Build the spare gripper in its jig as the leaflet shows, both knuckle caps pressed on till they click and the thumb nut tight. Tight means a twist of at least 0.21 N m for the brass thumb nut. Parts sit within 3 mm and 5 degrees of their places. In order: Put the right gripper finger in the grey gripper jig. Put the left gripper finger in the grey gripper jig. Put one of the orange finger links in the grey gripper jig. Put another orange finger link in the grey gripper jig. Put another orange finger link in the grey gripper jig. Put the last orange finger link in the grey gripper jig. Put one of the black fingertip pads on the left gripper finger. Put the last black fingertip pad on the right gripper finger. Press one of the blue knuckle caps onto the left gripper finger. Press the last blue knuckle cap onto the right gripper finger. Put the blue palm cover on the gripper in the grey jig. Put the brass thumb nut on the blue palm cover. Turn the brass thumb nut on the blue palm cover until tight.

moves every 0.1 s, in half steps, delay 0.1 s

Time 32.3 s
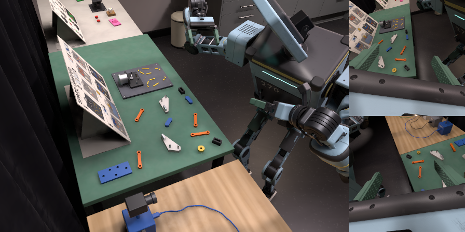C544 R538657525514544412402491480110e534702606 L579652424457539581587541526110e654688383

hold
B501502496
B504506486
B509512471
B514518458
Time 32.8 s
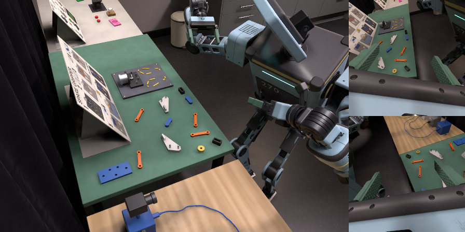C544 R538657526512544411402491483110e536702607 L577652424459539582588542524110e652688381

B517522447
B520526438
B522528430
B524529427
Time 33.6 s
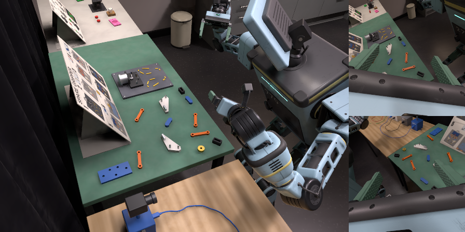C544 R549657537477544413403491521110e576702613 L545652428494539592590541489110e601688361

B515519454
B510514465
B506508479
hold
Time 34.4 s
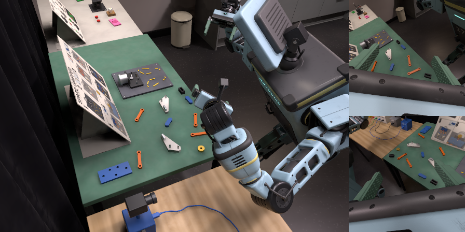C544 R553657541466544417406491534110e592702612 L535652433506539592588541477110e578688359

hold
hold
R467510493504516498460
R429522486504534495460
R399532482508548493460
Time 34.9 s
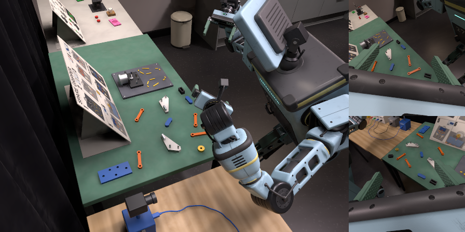C544 R550658540462545419408492539103e593701612 L535652433506539592588541477110e578688359

R379538479509558491460
R374540477507562492460
R374540477507564492464
R379540479504562491500
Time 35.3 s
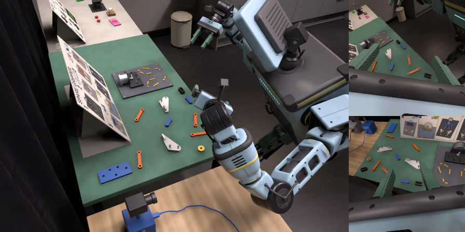C544 R526666536438553442430494571046e591688615 L535652433506539592588541477110e578688359

R386540478502560492500
R392542477501558490500
R395544475501556490500e411356428
R397552469500556491500
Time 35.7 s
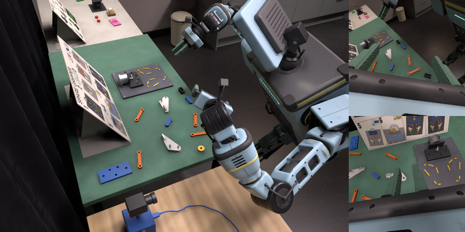C544 R501675531424560475467497594024e579656611 L535652433506539592588541477110e578688359

R402562462499556489500
R433576452498554492500
R479592443496548493500
R518602440496544493500e415506389
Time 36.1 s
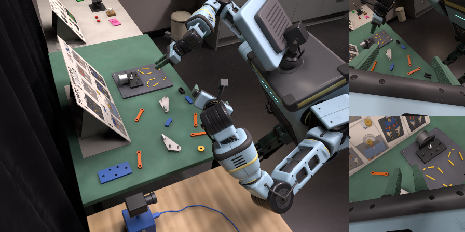C544 R482688523425566507507498600024e556635587 L535652433506539592588541477110e578688359

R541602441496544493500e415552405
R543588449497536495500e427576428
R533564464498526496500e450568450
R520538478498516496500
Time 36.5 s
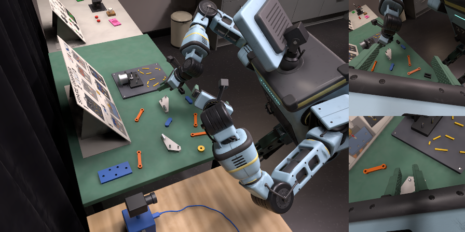C544 R488709511434570527537499593024e538643566 L535652433506539592588541477110e578688359

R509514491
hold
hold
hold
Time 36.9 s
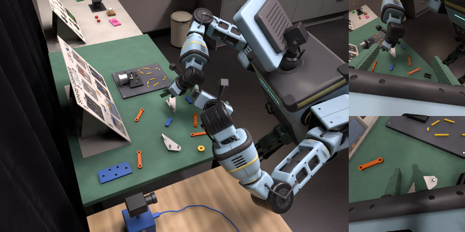C544 R490714508437571531544500590024e535648562 L535652433506539592588541477110e578688359

hold
R513482502
R529464503
R556474506499500498500
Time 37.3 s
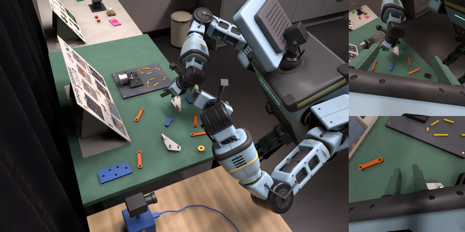C544 R491712509437571531544500590024e535647563 L535652433506539592588541477110e578688359

R574500510499498498500
R557520508499498498500e500510509
R530530504
R510524501
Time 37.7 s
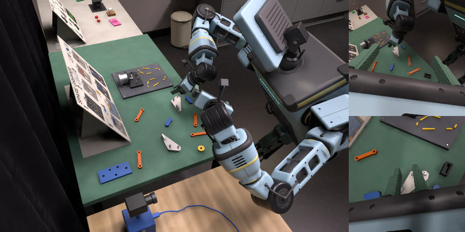C544 R504711510437572530543500590024e537645566 L535652433506539592588542477110e578688359

hold
hold
hold
R496524505
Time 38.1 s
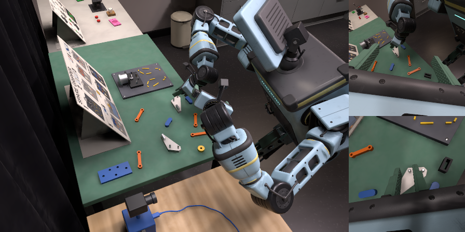C544 R505714510438572530543500590024e537647565 L535652433506539592588541477110e578688359

R489546508
R487550509
R489538506
R493528504
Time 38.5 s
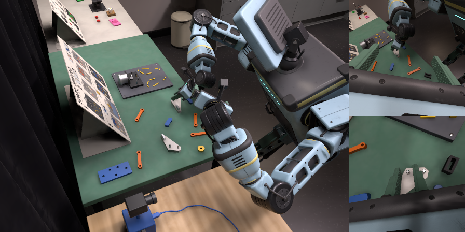C544 R503722512438572530543500590024e535650565 L535652433506539592588541477110e578688359

R495522503
R496512502
hold
hold
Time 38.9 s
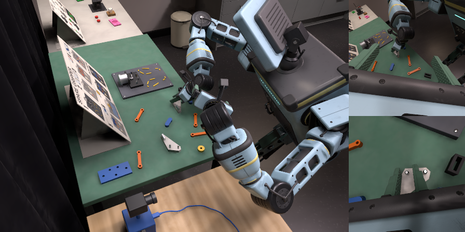C544 R502726512438572530543500590024e534653565 L535652433506539592588541477110e578688359

R500500500500500500476
hold
hold
hold
R500496500
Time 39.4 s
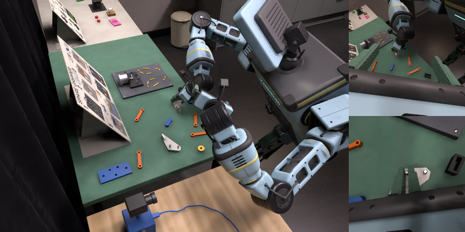C544 R502726512438572530543500590007e534653565 L535652433506539592588541477110e578688359

R500484500
R496468505500496500500
R482458521500482500500e529486553
R467454540500466500500
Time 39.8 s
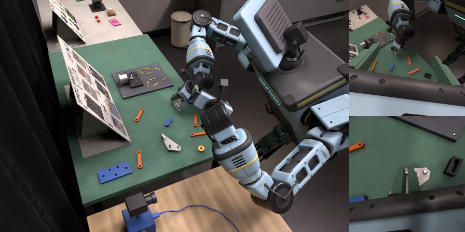C544 R502723513437572529542500591007e536651566 L535652433506539592588541477110e578688359

R455464560500454500500
R447474570498446501500
R446484572500442500500
R448486571500442500500
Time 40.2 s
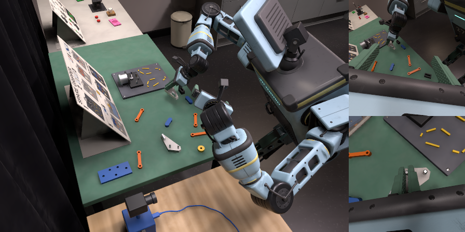C544 R493715524432573508511500599007e551652590 L535652433506539592588541477110e578688359

R454490566500448500500e580528568
R459494559500454500500e561520546
R464496551500458500500e544518531
R468500547500462500500e529520521
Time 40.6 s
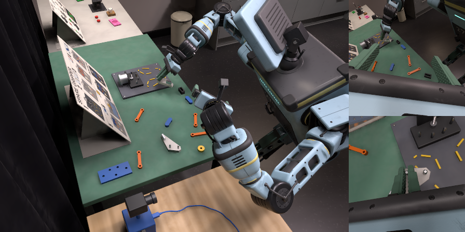C544 R483713538434573481472500596007e568658606 L535652433506539592588542477110e578688359

R470500546500464500500e517510511
R471502543500466500500
R471502543501466502500
R473506542501466502500
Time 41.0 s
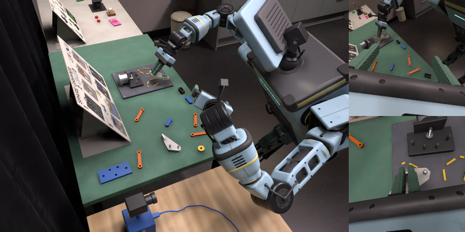C544 R476714548442573463447501585007e572661609 L535652433506539592588541477110e578688359

R473504542500464500500
R474506544500462500500
R471508547500460500500
R468508549500460500500
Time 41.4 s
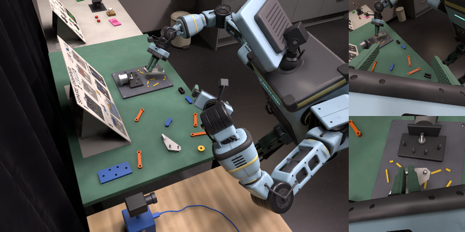C544 R470715559454573450427500568007e568662607 L535652433506539592588541477110e578688359

R473510542499464503500
R479516532499472503500
R487512518501484502500
R497504506
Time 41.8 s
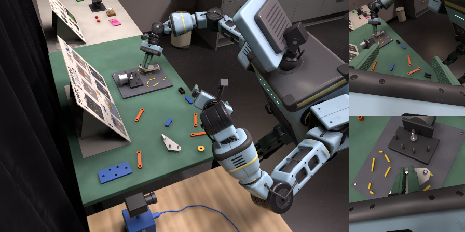C544 R464718568468572439412500547007e557664599 L535652433506539592588541477110e578688359

R501500502
R501500502500500500500
hold
hold
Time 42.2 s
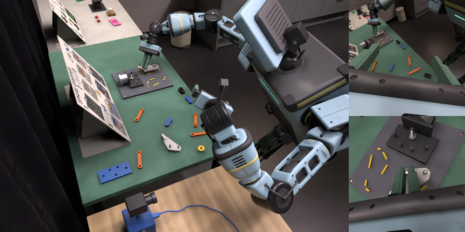C544 R464719569469573438410500544007e556664598 L535652433506539592588541477110e578688359

R500502500
R504506503
R505508504
R503510505
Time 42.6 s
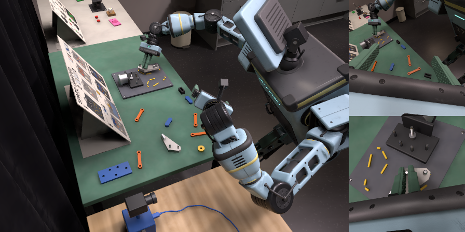C544 R464720569469573438410500544007e556665598 L535652433506539592588541477110e578688359

R503510505
R504510503
R503510501
R500510500
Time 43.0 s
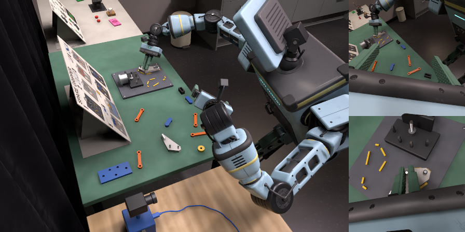C544 R465722570470573438410500544007e556665599 L535652433506539592588541477110e578688359

R498510501
hold
hold
R500502500500502500517
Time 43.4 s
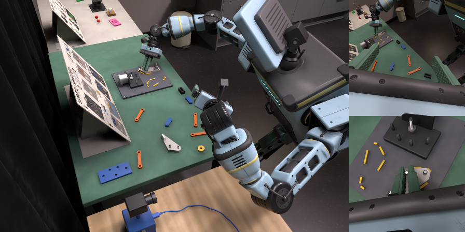C544 R465724570470573438410500544007e556666598 L535652433506539592588541477110e578688359

hold
hold
hold
R500492500
R500468500
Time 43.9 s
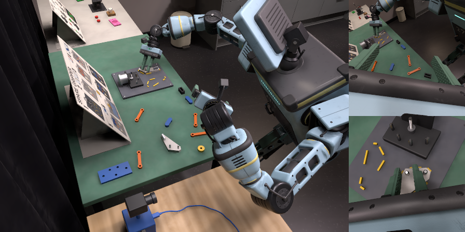C544 R465724570469573438411500545024e556666599 L535652433506539592588541477110e578688359

R511446492
R535442468498506501500
R556446447495510503500
R570450435491512505500
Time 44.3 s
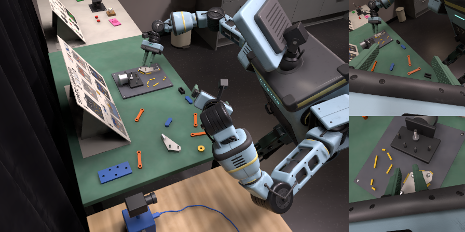C544 R468715567468572439412500547024e561662602 L535652433506539592588541477110e578688359

R574458431491514505500
R564470438493512504500
R549480451495508503500
R528492471
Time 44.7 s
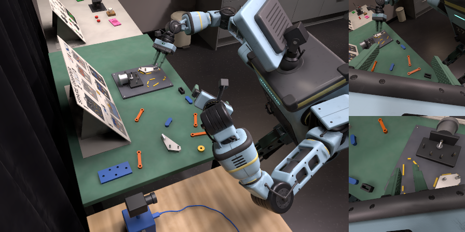C544 R482705553459567438417499555024e577666612 L535652433506539592588541477110e578688359

hold
hold
hold
hold
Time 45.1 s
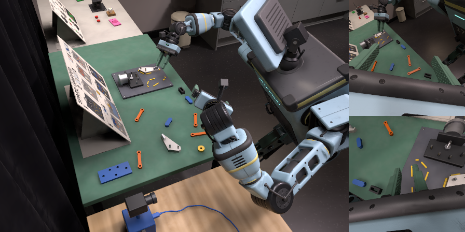C544 R486704549457566438417500556024e580668613 L535652433506539592588541477110e578688359

hold
R501500502
hold
R502500504499502498500
R505500504
R506500506500504500500
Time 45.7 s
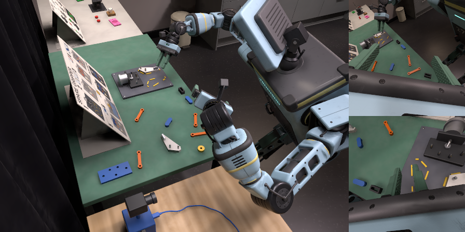C544 R486704550458566438418501557024e580669613 L535652433506539592588541477110e578688359

R506500506
R506500503497504499500
R506500503
R506502503497504499500
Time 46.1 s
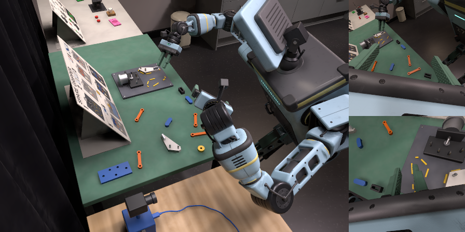C544 R487704551456566439419501559024e582671614 L535652433506539592588541477110e578688359

R508502502497504499500
R509502500496504497500
R510504497
R511504494496502497500e508514502
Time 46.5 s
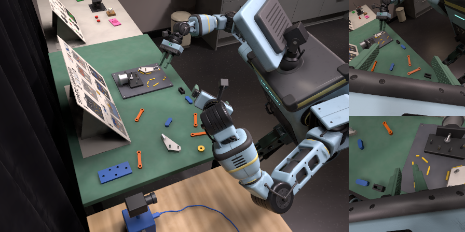C544 R489705551455565439421503561024e584673615 L535652433506539592588541477110e578688359

R510504490496504497500e505526502 Le499502503
R509504488495502498500e504526500
R509504479495502498500e501532497
R512510471494500497500e495534496
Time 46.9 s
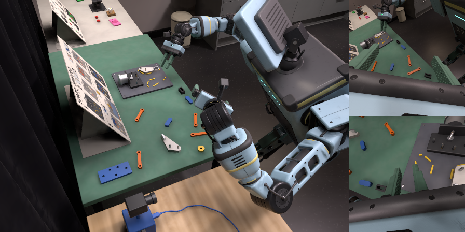C544 R491706549455564437422506562024e585676615 L535652433506539592588542477110e578688359

R510504467492500498500e495530496
R510502467493498499500e495526496
R510500463495496498500e490524494
R507498458495496498500e484526491
